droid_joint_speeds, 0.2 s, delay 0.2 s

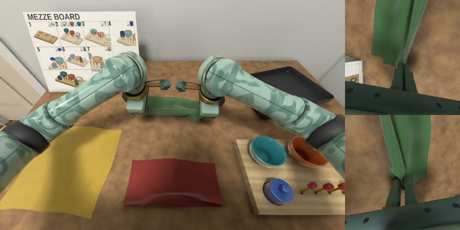R joints 74 27 -64 112 100 -133 31, 526 -107 47, 30 -2 -95, 95 -5 30, 10. L joints 71 25 -57 109 98 -134 21, 538 100 50, 30 -3 -95, -95 5 -30, 2. Torso joints 214. Base. Head 0 52. Camera 198 0 441, 62 0 -78, 0 -100 0

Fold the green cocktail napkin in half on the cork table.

[-0.21, 0.08, -0.11, 0.33, -0.43, 0.04, 0.14, 0.92, -0.26, 0.09, -0.07, 0.34, -0.48, 0.11, 0.04, 0.97, 0.000, 0.000, 0.000, 0.00, 0.00, 0.00]
